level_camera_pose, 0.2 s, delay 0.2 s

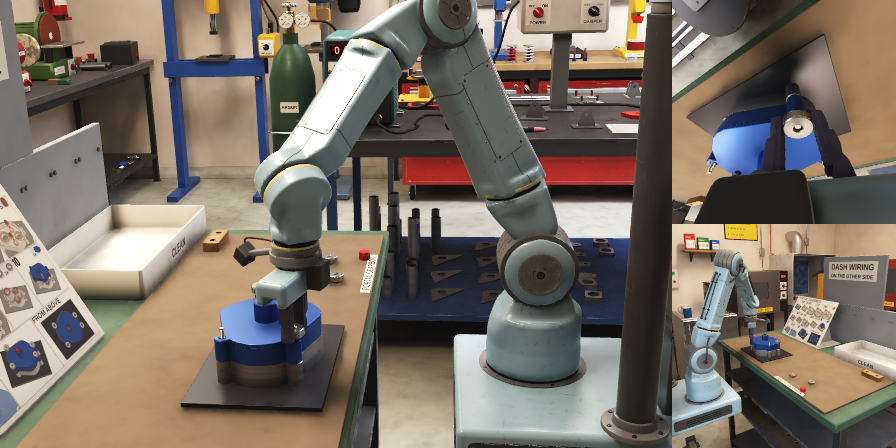R -66 461 1026, -1 100 0, -40 -1 -92, 27. Base. Camera 563, -1 30 95, 100 3 0
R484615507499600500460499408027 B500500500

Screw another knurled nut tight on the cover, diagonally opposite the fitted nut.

R485615505499600500405499468000
